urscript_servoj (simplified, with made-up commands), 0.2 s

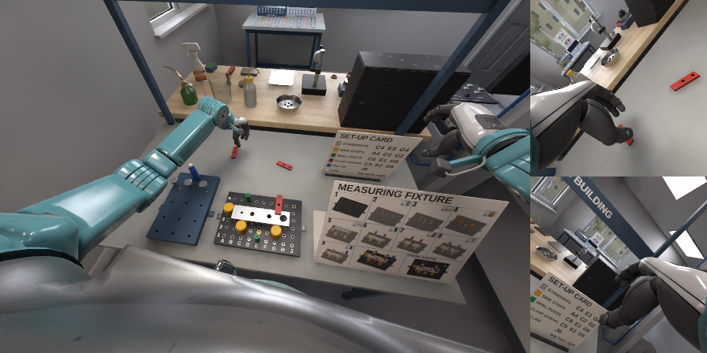R joints 42 63 -39 134 17 -69 62, 503 -268 384, 56 0 -83, 83 0 56, 65, tips 15 6 125, 24 87 125, 7 87 126. L joints 45 24 -31 70 31 -64 11, 614 250 154, 0 0 -100, -99 13 0, 34, tips 15 -22 124, 24 -71 125, 6 -71 125. Torso joints 472. Base. Head 14 53. Camera 98 19 660, 58 15 -80, 25 -97 0
right: servoj([0.7417, 1.1015, -0.6853, 2.3466, 0.2942, -1.2103, 1.0889])
right: rq_move(81)
right: set_thumb([0.015, 0.006, 0.125])
right: set_index([0.024, 0.087, 0.125])
right: set_middle([0.007, 0.087, 0.126])
left: servoj([0.7847, 0.4147, -0.5410, 1.2176, 0.5461, -1.1141, 0.1961])
left: rq_move(166)
left: set_thumb([0.015, -0.022, 0.124])
left: set_index([0.024, -0.071, 0.125])
left: set_middle([0.006, -0.071, 0.125])
set_torso([0.472])
set_base([0.000, 0.000, 0.0000])
set_head([0.2499, 0.9329])

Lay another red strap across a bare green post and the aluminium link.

right: servoj([0.7455, 1.0952, -0.6875, 2.3482, 0.2935, -1.2173, 1.0864])
right: rq_move(80)
right: set_index([0.024, 0.086, 0.125])
left: servoj([0.7839, 0.4173, -0.5402, 1.2182, 0.5473, -1.1135, 0.1945])
left: rq_move(164)
left: set_middle([0.006, -0.070, 0.125])
set_base([0.006, -0.048, -0.0869])
